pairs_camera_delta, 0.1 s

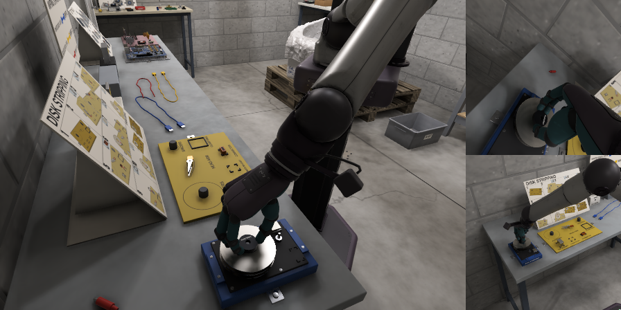R 25 144 464, -1 83 56, -93 20 -31, 25, tips 15 25 124, 24 65 125, 6 65 125, -9 40 60, -21 40 54. Base. Camera 451, 2 -83 -56

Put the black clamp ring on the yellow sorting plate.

position x=+1 y=+0 z=+0 grip=-15 thumb thumb_x=+1 thumb_y=+10 thumb_z=-2 index index_x=-1 index_y=-7 index_z=-1 middle middle_x=+0 middle_y=-8 middle_z=-3 ring ring_x=+0 ring_y=+1 ring_z=-2 little little_x=+0 little_y=+1 little_z=-2 | base forward=+0 left=+0 turn_left=+0.0
